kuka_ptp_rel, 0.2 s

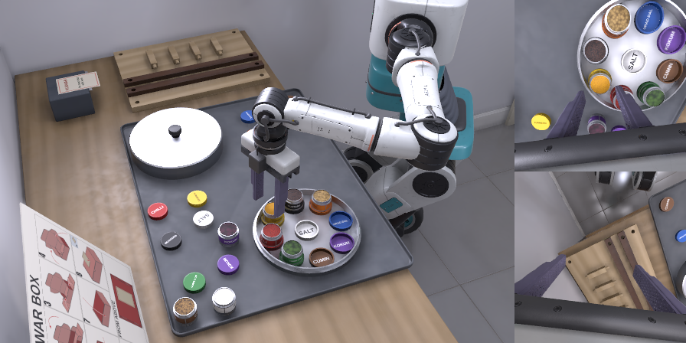R joints 124 17 -107 68 -58 97 -132, 514 -107 253, 0 0 -100, 0 100 0, 128. L joints 88 104 -82 106 91 -95 59, 296 559 76, 1 2 -100, -83 55 0, 58. Torso joints 273. Base. Camera 100 1378 983, 19 -69 -69, -97 -25 -1

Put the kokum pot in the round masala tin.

L: PTP_REL {A1 -0.70, A2 -3.50, A3 0.69, A4 -5.71, A5 -2.17, A6 0.74, A7 1.03}
